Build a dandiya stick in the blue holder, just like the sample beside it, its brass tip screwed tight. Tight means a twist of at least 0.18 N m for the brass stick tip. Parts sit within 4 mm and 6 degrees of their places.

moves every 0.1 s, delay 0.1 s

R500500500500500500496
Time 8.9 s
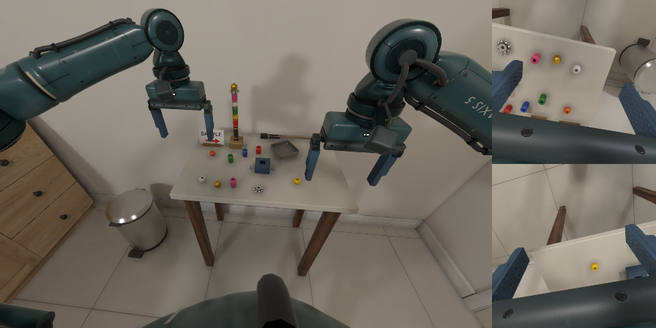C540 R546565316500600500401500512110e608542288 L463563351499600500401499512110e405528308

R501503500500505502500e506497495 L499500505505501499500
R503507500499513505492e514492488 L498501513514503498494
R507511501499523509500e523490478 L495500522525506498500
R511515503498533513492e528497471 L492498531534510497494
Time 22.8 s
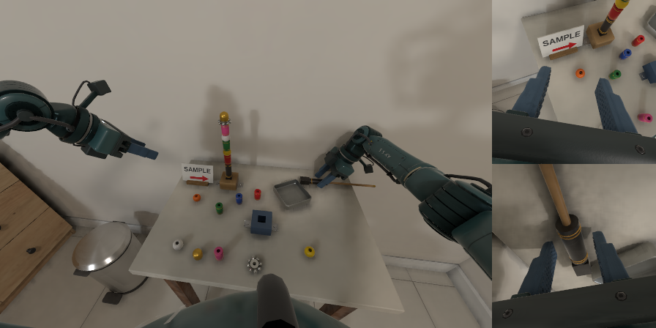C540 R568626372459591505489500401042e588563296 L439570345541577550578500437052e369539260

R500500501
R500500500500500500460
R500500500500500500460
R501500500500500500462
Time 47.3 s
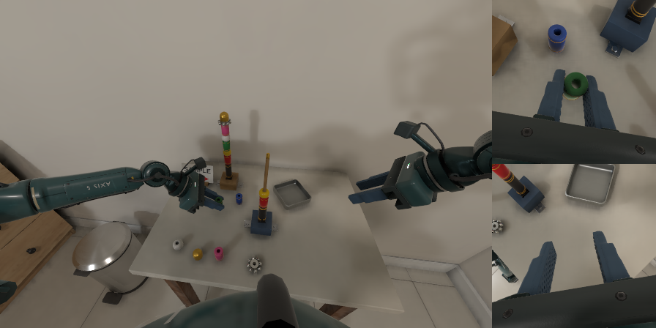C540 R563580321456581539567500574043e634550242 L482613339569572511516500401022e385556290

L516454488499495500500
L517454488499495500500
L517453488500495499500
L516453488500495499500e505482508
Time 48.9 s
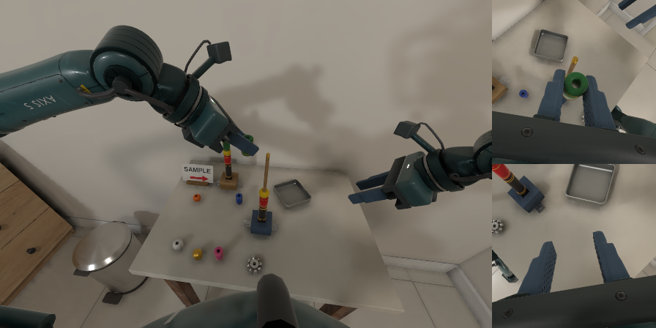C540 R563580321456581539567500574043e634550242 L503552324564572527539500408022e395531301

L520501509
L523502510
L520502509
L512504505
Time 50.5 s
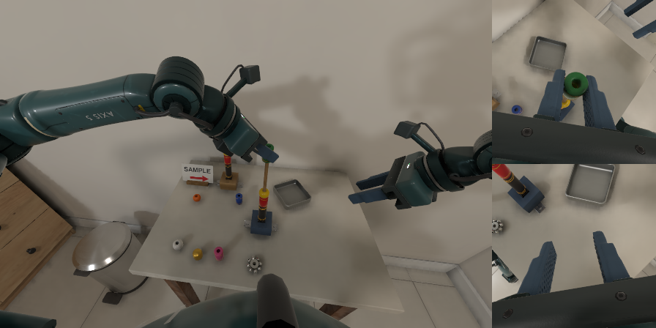C540 R563580321456581539567500574043e634550242 L513563329564571527539500408022e404536308

L500536501e498513499
Re500503500 L500536500e499516499
L500531500
L500524500
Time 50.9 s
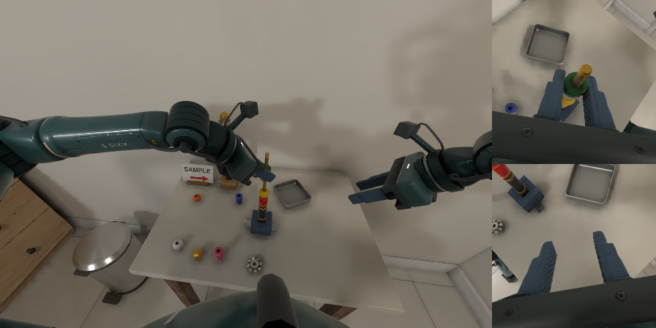C540 R563580321456581539567500574043e633550242 L513578329564572527539500408022e403543308

L499517500
L500510500500499501517
L500505500
L500502500500500500500
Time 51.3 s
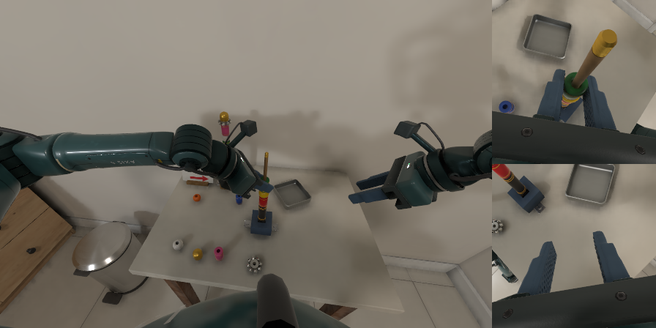C540 R563580321456581539567500574043e633550242 L513584329564572528539500408031e404546308

hold
hold
hold
L489496496
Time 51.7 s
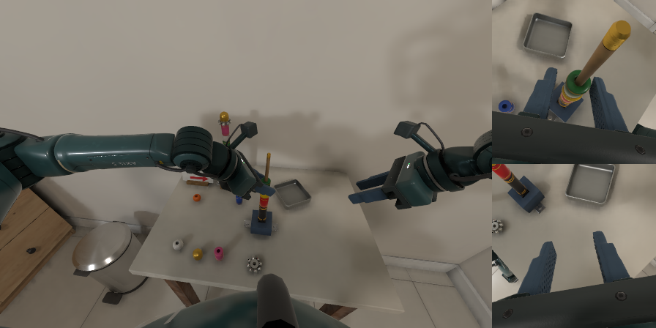C540 R563580321456581539567500574043e633550242 L513585329564572527539500408039e403546308

L476494490
L464499486500501501500
L457507485499503502503
L454517486499505502500
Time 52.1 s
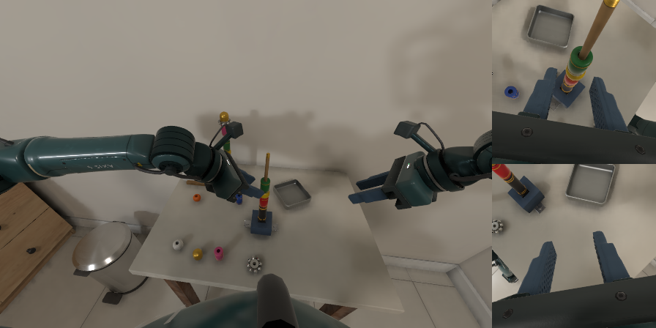C540 R563580321456581539567500574043e633550242 L502584324564572527538501408039e390545297

L455526486499506503500e464500459
L456530487499507504500e470499460
L456530488499507504504e475500460
L456530488499507504500e479500461
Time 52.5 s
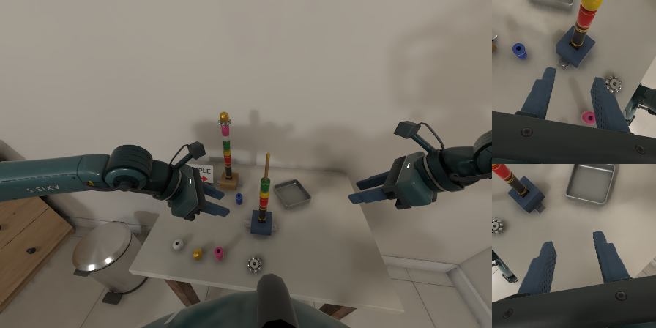C540 R563580321456581539567500574043e633550242 L482595318563576520529500404045e376545279

L456529489499507504500e482496463
L456529489499507504500
L457529488499506504504
L463525489499505504500
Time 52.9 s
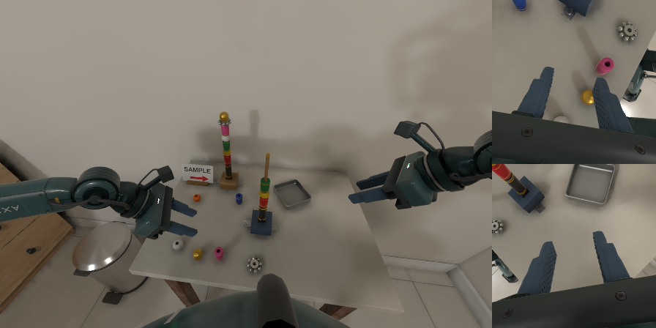C540 R563580321456581539567500574043e633550242 L463607313560579512520500402049e370544264

L471519492500505503500
L484511496
L495504499
hold
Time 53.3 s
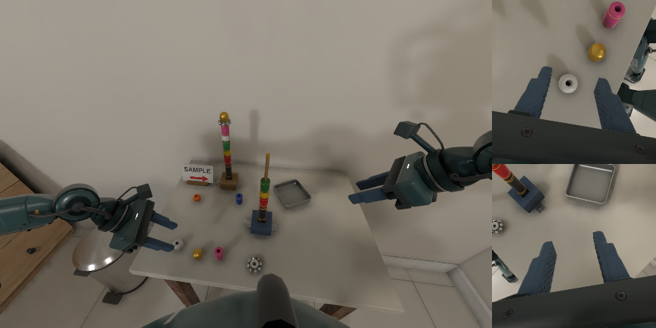C540 R563580321456581539567500574043e633550242 L453614310559581509514500401050e368543259

hold
L502507501
L503514501
L504518502
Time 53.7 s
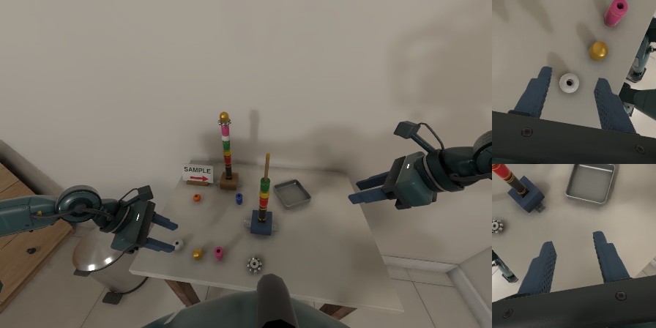C540 R563581321456581539567500574043e633550242 L453617310558581508514500401050e369544260

L504519502
L504519502
L504516501
L502509501
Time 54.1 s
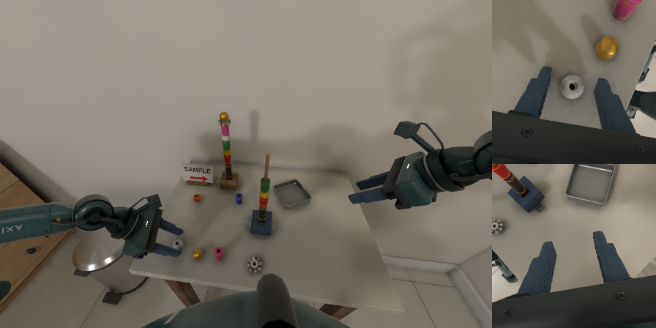C540 R563580321456581539567500574043e633550242 L455625311558581508514500401050e370547265

L500503500
hold
L500500500500500500460
L500500500500500500460
L500500500500500500460
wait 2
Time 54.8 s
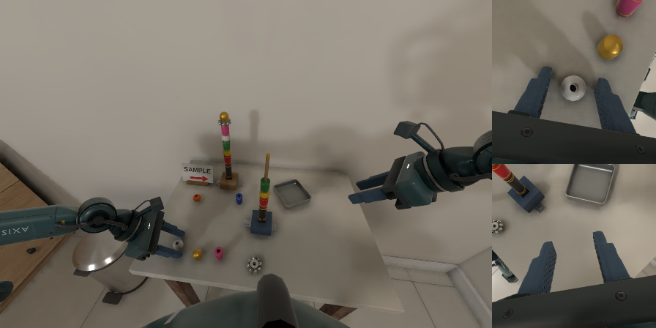C540 R563580321456581539567500574043e633550242 L455626311558581508514500401049e370547265

hold
L500499500500500500460
hold
hold
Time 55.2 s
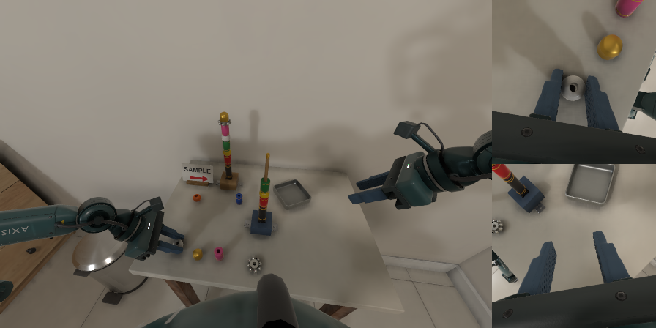C540 R563581321456581539567500574043e633550242 L455626311558581508514500401025e370547265

hold
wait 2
L500489500
L502476500
L509465502500499500500
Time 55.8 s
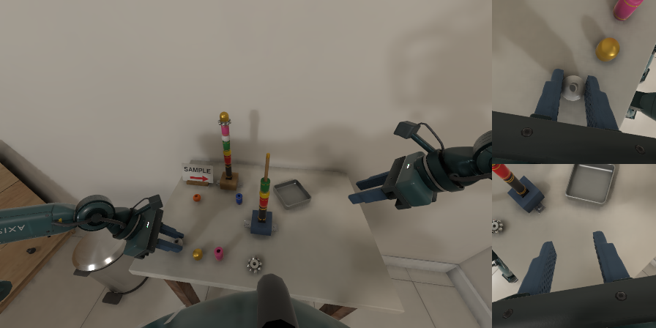C540 R563580321456581539567500574043e633550242 L456621311558581509514500401025e370546264

L517460504499498500500
L524459506499497500500
L529460508500496500500
L531460509500495500500
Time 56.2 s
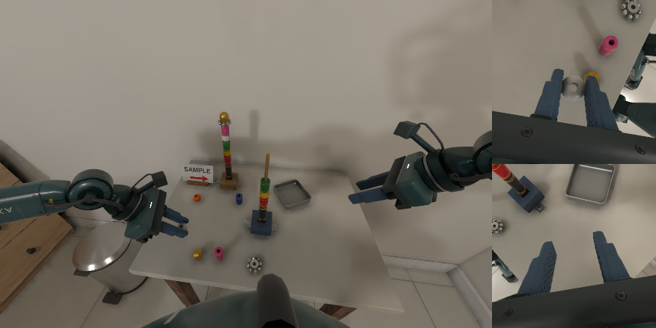C540 R563581321456581539567500574043e633550242 L465603314557581511519500402025e371544268

L531460508500495499500e511494528
L532460508500495499500e515490532
L532460508500495499500
L531460508499496500500
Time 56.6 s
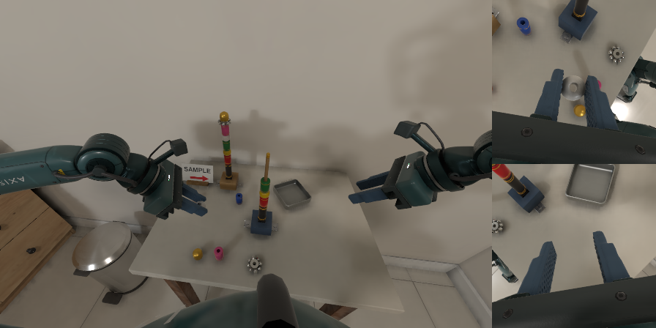C540 R563580321456581539567500574043e633550242 L479586318557581516527500404025e377541282

L530461508499496500500
L531461509500495499500
L531460508500495499500
L531460508500496500500
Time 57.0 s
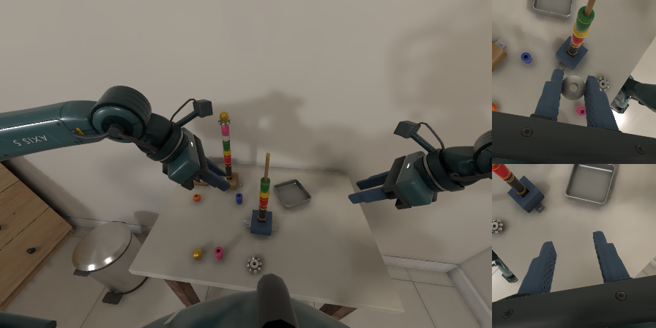C540 R563580321456581539567500574043e633550242 L492568322555581519533499406025e389534296

L530461508500496500500e530476524
L526467507500496499500e526477517
L520474505500497499500
L511486503
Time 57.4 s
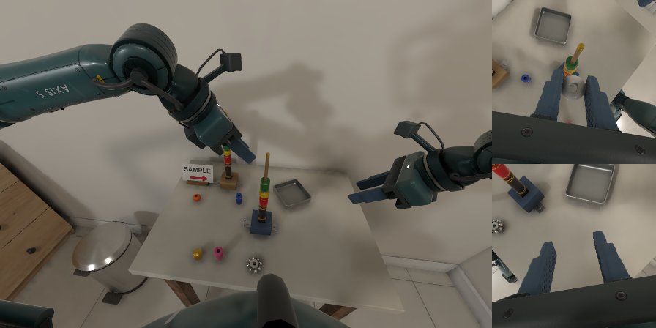C540 R563580321456581539567500574043e633550242 L503554325554581522539499408025e400525304

L503496501501499500500
L500500500
L500500500500500500500
hold
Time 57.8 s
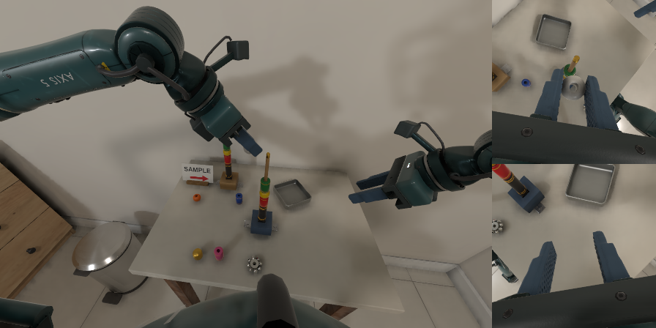C540 R563580321456581539567500574043e633550242 L504553325554581523540500408025e401524305

hold
L509501504
L518501508
L521502509
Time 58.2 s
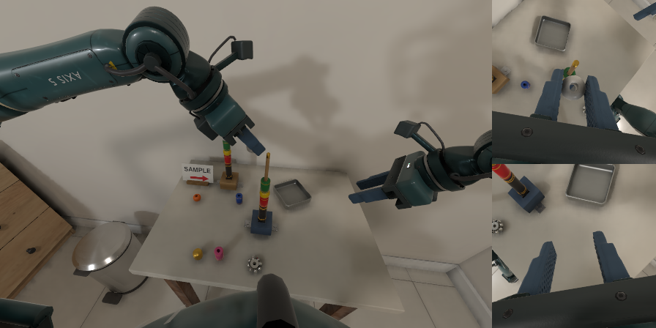C540 R563580321456581539567500574043e633550242 L508553327554581523539500408025e405524307

L518502508
L511504505
L505506502
L502507500
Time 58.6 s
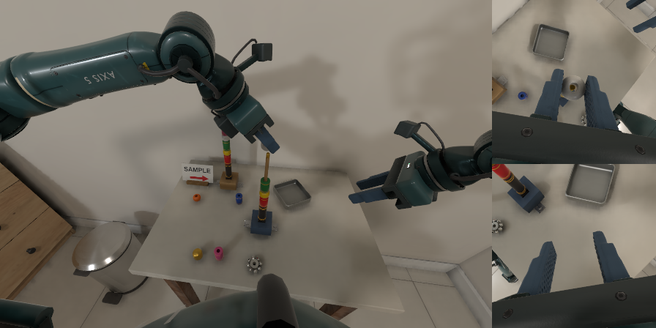C540 R563580321456581539567500574043e633550242 L513555329554581523539500408025e410524310

L502507500
L502507500
L501507500
hold
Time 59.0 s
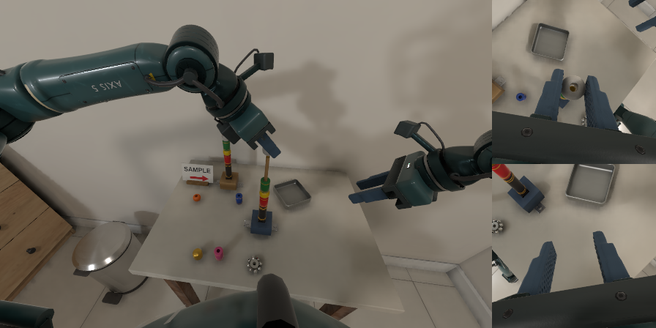C540 R563580321456581539567500574043e633550242 L514558329554581523539500408025e410525310

hold
hold
L499508500
L499518500
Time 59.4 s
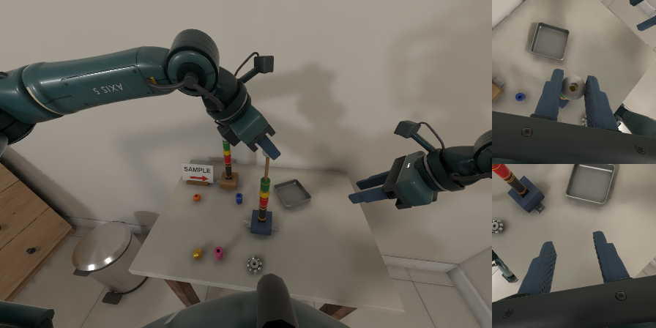C540 R563580321456581539567500574043e633550242 L513559329554581523539500408025e410526310

L499527500
L499531501
L499529501
L500523500e498506500
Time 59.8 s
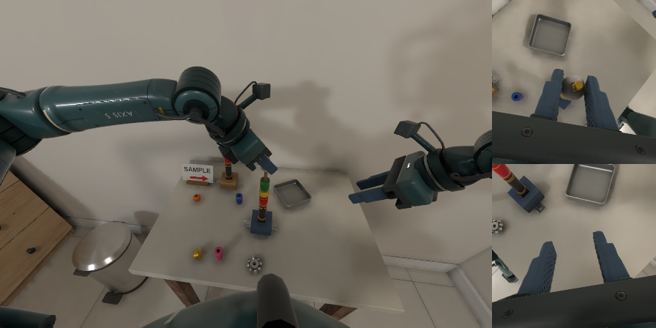C540 R563580321456581539567500574043e633550242 L513572329554581523539500408025e409533311

L500515500e500503500
L500509500500500500518
L500505500
hold
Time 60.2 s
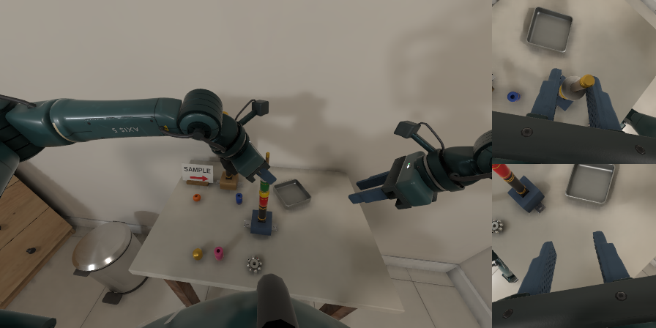C540 R563580321456581539567500574043e633550242 L513576329555581523539499408039e409534311

L500500500
hold
hold
L494491497
L487483493
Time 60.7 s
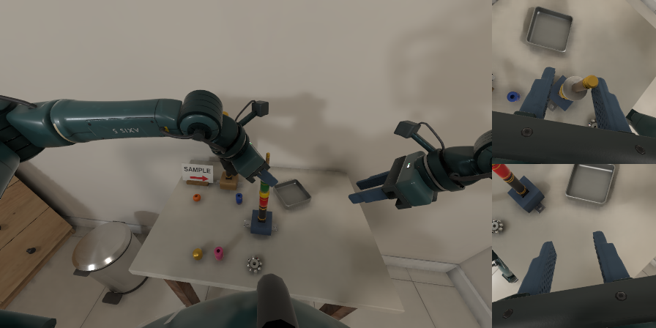C540 R563580321456581539567500574043e633550242 L513576329554581523539499408043e408533310

L479487488501501500500
L474499483500503501500
L474517481500505501500
L478533481500507500500
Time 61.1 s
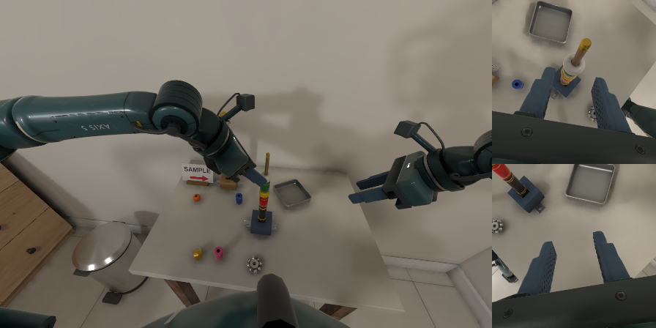C540 R563580321456581539567500574043e633550242 L504573323555581522537500407043e397534304

L479541481500507500500
L479542481500507500500
L479542481500507500500e480516479
L479542481500506501500e481514479
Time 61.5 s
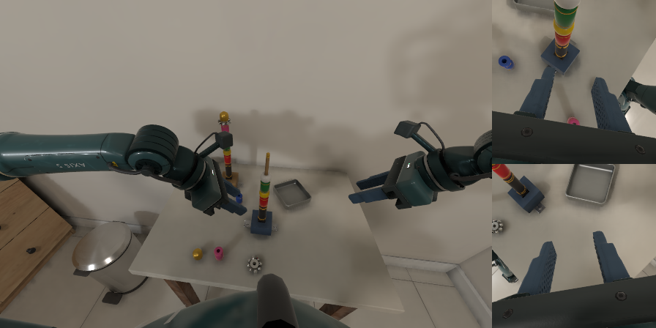C540 R563580321456581539567500574043e633550242 L494590314557581516526500404043e388543295

L479541481500506501500e484514479
L480540482500506500500e485512479
L483533485500506500500
L487525488500505501500
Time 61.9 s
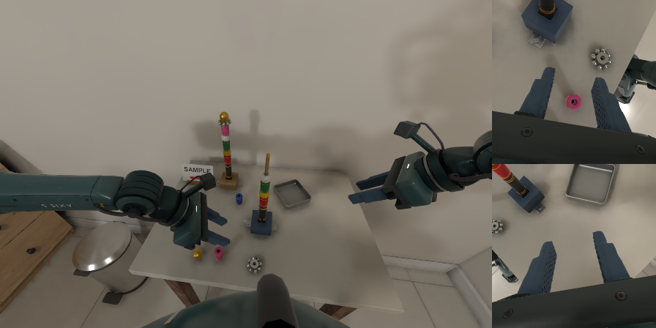C540 R563580321456581539567500574043e633550242 L486608306558581510517500402043e381548286

L492514493
hold
L500501500
hold
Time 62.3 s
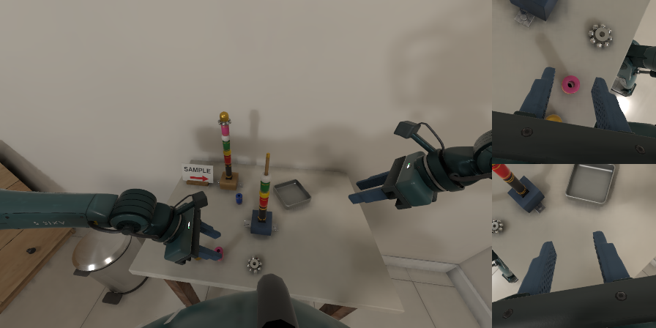C540 R563580321456581539567500574043e633550242 L483612304558581508514500401043e380549284

L500501500
L501507500
L502514500
L502518501
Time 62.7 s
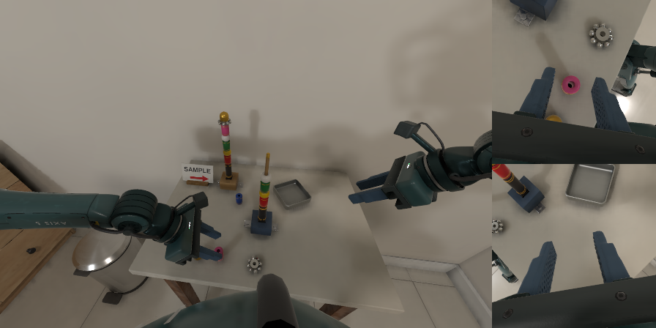C540 R563580321456581539567500574043e633550242 L483615304558581508514500401043e381551285

L502519501
L503518501
L502516501
L501510500
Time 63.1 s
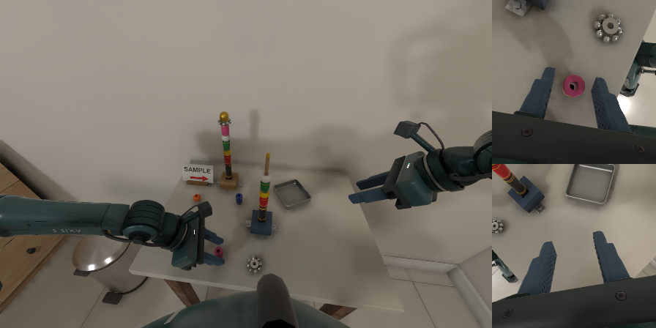C540 R563580321456581539567500574043e633550242 L485623304558581508514500401043e383555287

hold
hold
L500500500500500500460
L500500500500500500460
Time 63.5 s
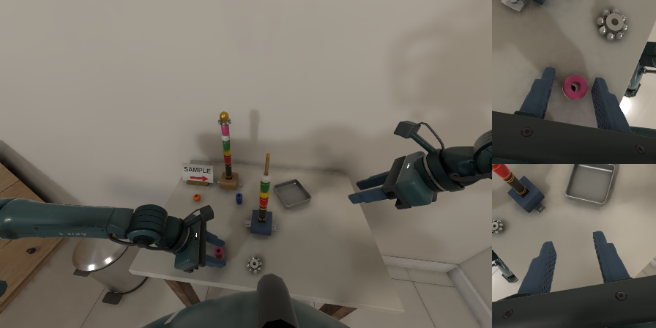C540 R563580321456581539567500574043e633550242 L485624304558581508514500401043e383555287

L500500500500500500460
L500500500500500500467
hold
hold
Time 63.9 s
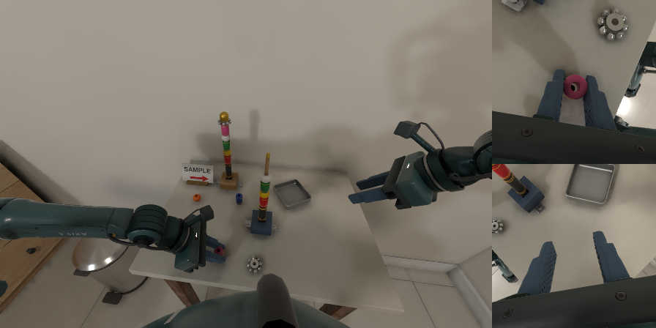C540 R563580321456581539567500574043e633550242 L485624304558581508514500401022e383555287

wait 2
R489507496500498500503 L500488500
R476514492500496500505 L501475500
R466520488500494500500 L504464504500498500500
R461523485500493500503 L508458507499497499500e501482506
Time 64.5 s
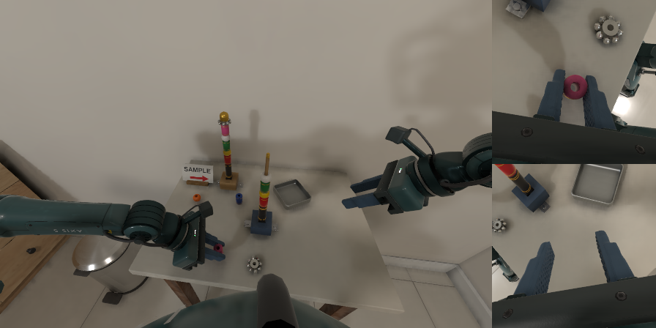C540 R556584319455581537564500577048e632554246 L485617304558581509515500401022e382552287

R458525484500493500500e490517521 L511455511499496500500e505480512
R457525484500493500504 L514453514500495500500e509481515
R457525484500493500500 L515453515500495500500
R457525484500493500503 L515454515500495500500
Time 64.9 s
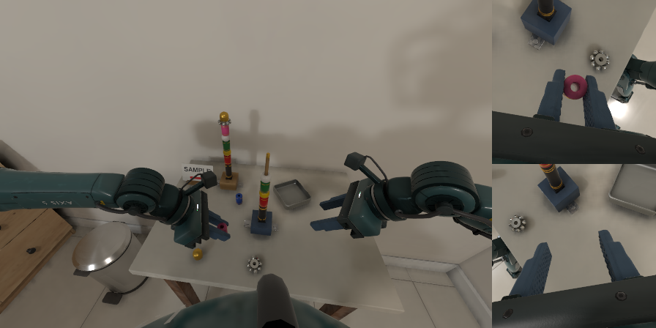C540 R538595312451581532555500584055e627563256 L490597310557581512521500402022e385543292

R457525484500493500500 L515454515500495500500
R457525484500492500503 L514454515500494499500
R458524485500492500500 L514454515500494499500e515477513
R459524485500493500500 L515454516500495500500e518475514
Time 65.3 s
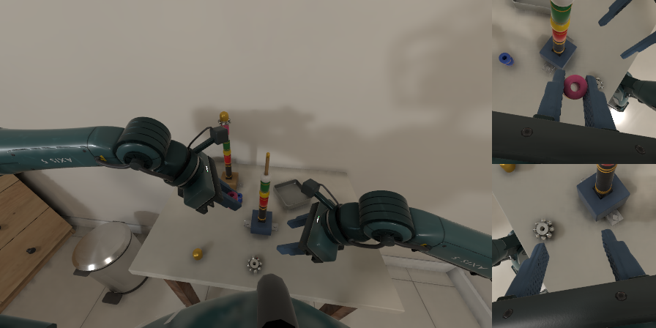C540 R519606305448581526545500589061e615575266 L496577316556581517530500405022e392535299

R465521487500494500500 L515454515500495500500e520475513
R473516489500495501500 L514455514500495500500
R485509494 L512461512500495500500
R495503498500499500503 L509471510500496500500
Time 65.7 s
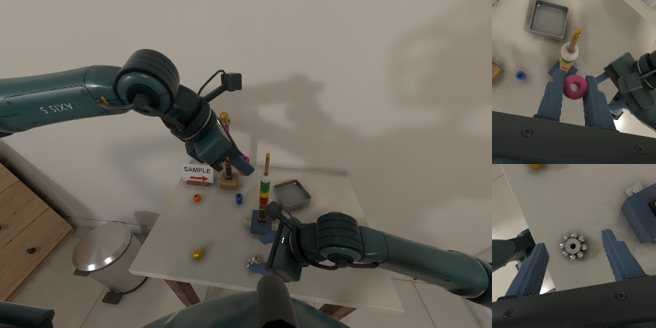C540 R505615299445581522537500593061e607583270 L502558323554581521537500407022e400525304

R500500500500500500500 L505484506
R500499500
hold
hold
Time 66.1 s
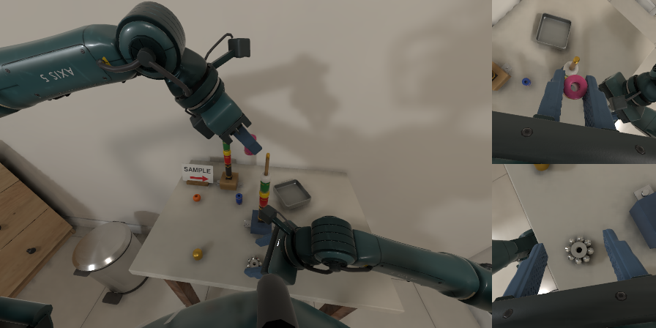C540 R505615299445581522537500593064e607583270 L504552325553581523540500408022e402523305

hold
hold
L509500504
L519501508
L521502509
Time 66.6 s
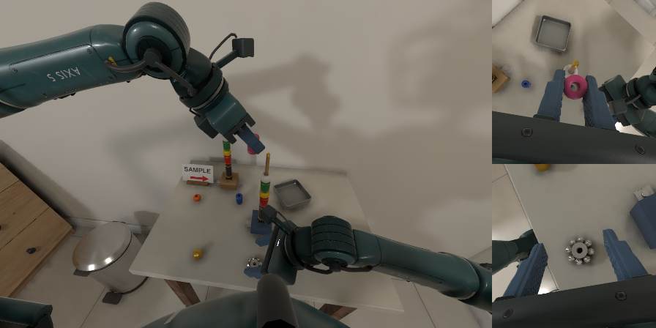C540 R505615299445581522537500593064e607583270 L508552327553581523539500408022e405522307

L517502508
L510504504
L505506501
L502507500
